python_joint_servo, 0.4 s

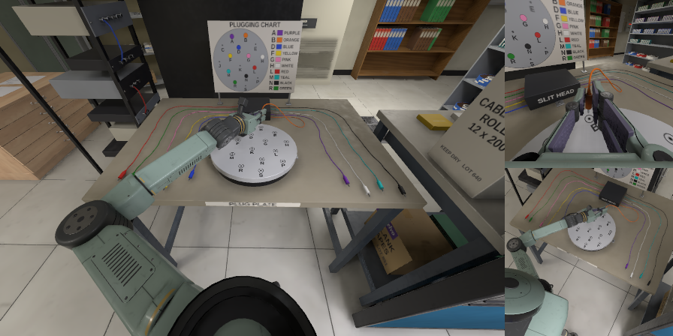R joints -57 82 86 106 122 20 -28, 896 -121 930, 75 -63 -20, -64 -77 3, 11. Torso joints 570. Base. Camera 237 -10 1302, 70 -9 -71, -12 -99 0
arm.servo_j([-0.994, 1.440, 1.495, 1.858, 2.132, 0.346, -0.492])
arm.gripper.move(0.011)
torso.move(0.570)
base.move(0.000, 0.000, 0.000)

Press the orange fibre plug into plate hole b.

arm.servo_j([-0.999, 1.425, 1.498, 1.865, 2.146, 0.350, -0.491])
arm.gripper.move(0.000)
